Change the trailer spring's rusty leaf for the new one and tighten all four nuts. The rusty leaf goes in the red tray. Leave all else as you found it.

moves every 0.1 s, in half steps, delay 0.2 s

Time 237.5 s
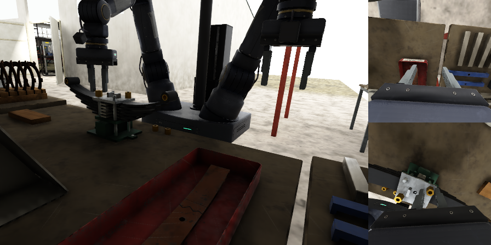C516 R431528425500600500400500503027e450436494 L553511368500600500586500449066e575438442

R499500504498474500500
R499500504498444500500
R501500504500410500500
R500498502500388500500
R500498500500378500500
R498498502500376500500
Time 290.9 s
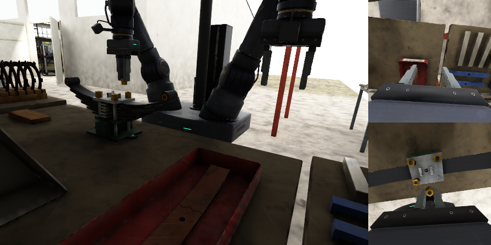C516 R447520438500600500413501549018e427439511 L553511368500600500586500449066e575438442

R478518502500456502500
R490524502498476500500
R496516503498488500500
R498506502
hold
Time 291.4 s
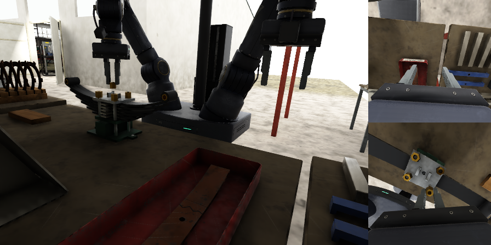C516 R438524438500600500400500494018e422442511 L553511368500600500586500449066e575438442

hold
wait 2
R500504502
R500508502
R499510504
R499510504
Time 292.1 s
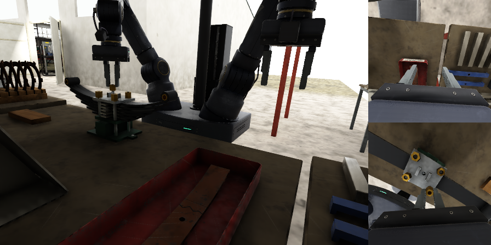C516 R438525438500600499400500492018e422442511 L553511368500600500586500449066e575438442

R500510502
R500508500
R500506502
R500502502500500500500
hold
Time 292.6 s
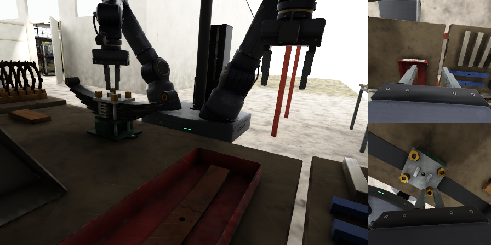C516 R438528438500600500400500493018e421443510 L553511368500600500586500449066e575438442

hold
R500502502500526500500
R500502502500556500500
R500502502500590500500
R500502502500612500500
R500502502500626500500
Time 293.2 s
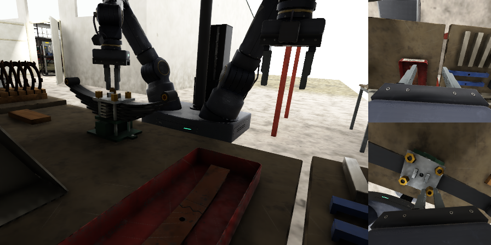C516 R438528438500600500401500510018e422442510 L553511368500600500586500449066e574438442

R500502502500628500500
R500502502500630500500
R500502502500628500500
R500502502500630500500
R500502502500628500500
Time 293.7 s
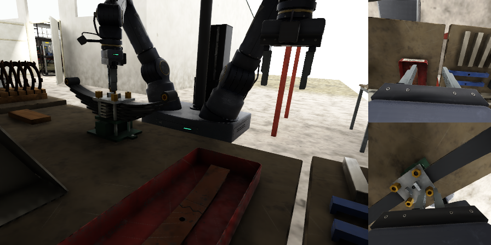C516 R438528438500600500458500591018e426440510 L553511368500600500586500449066e574438442

R500502502500630500500
R500502502500630500500
R500502502500630500500
R500502502500626500500
R500502502500630498500
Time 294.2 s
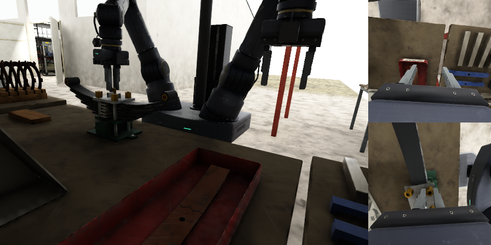C516 R438528438500600500565500576018e430438509 L553511368500600500586500449066e575438442

R500502502500630498500
R500502502500628500500
R500502502500630500500
R500502502500630500500
R500502502500626500500
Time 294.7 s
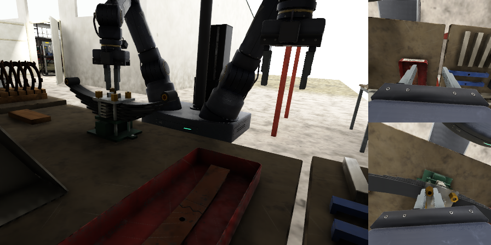C516 R438528438500600500597500476018e434437509 L553511368500600500586500449066e575438442

R500502502500628500500
R500502502500628500500
R500502502500630500500
R500502502500628500500
R500502502500628500500
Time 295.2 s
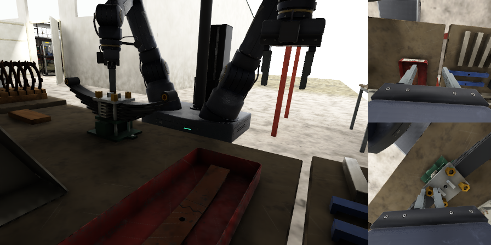C516 R438528438500600500520500402018e437435509 L553511368500600500586500449066e575438442

R500502502500630500500
R500502502500628500500
R500502502500624500500
R500502502500604500500
R500500502500578500510
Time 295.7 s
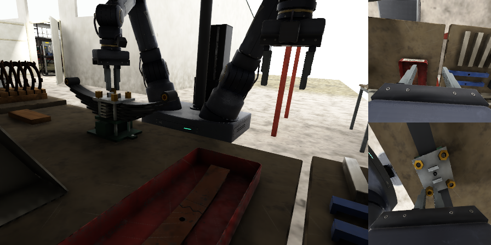C516 R438528438500600500421500439018e441434508 L553511368500600500586500449066e574438442

R500500502500546500509
R500498502
hold
hold
hold
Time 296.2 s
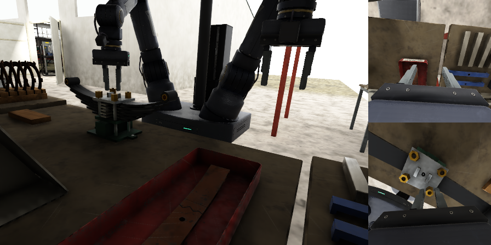C516 R438528438500600500400500493028e443434508 L553511368500600500586500449066e575438442

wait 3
R500498502500474500500
R500498502500444500500
R500498502500412500500
R500500502500390500500
R500500502500374498500
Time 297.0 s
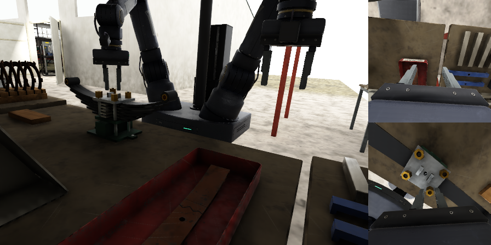C516 R438528438500600500403500474027e442434508 L553511368500600500586500449066e575438442

R500500502500372498500
R498498502498372500500
R500498502498372500500
R500500502500372500500
R500500502500374500500
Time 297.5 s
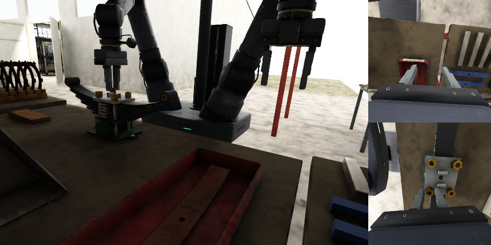C516 R438528438500600500473500404027e439435509 L553511368500600500586500449066e575438442

R500500502500374500500
R500498502500376500500
R498500502500372500500
R498500502500374500500
R500500502500372500500
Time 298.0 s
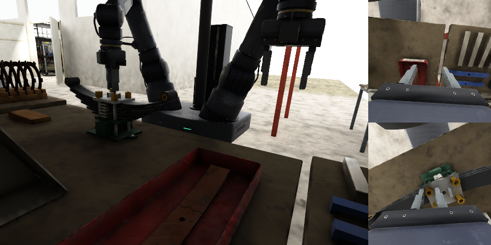C516 R438528438500600500575500434027e435436509 L553511368500600500586500449066e575438442

R500498502500372500500
R500498502500372500500
R500498502500372500500
R500500502500376500500
R500500502500372500500
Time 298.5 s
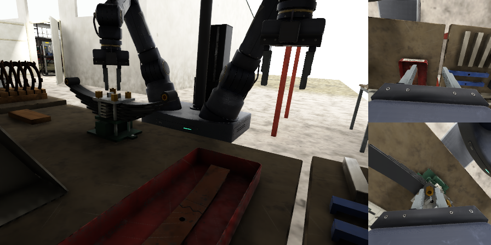C516 R438528438500600500592500540027e432437509 L553511368500600500586500449066e575438442

R500498502500376500500
R500498502500372500500
R500498502498374498500e478510504
R500500502500372498500
R498500502500374500500
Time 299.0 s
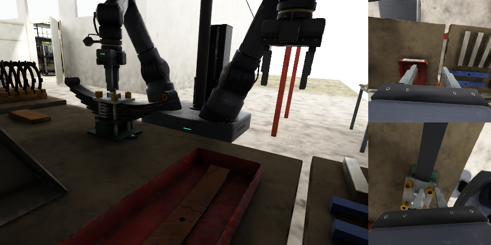C516 R438528438500600500506500600027e429439509 L553511368500600500586500449066e575438442

R500500502500370500500
R500498502498374500500
R500498502498378500485
R500500502500396500500
R500500502500422500500
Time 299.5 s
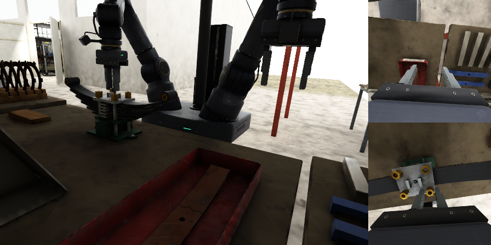C516 R438528438500600500413500549027e424441510 L553511368500600500586500449066e575438442

R500500502500456500500
R500498502500488498500
R501498504500524498500
R501498504500554500493
R500498502500588500504
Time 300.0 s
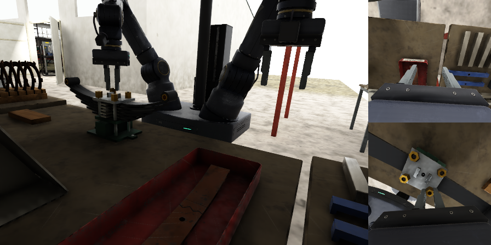C516 R438528438500600500400500493019e421443510 L553511368500600500586500449066e574438442

R501498504500612500500
R501498504500624500500
R502498502500628500500
R502498502500626500500
R502498502500626500500
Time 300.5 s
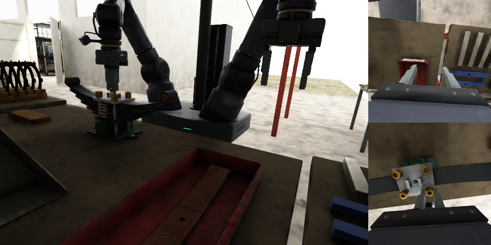C516 R438528438500600499425501566018e425441510 L553511368500600500586500449066e575438442

R502498502502624500500
R502498502500626500500
R502498502500626500500
R502498502500626500500
R502498500500628500500
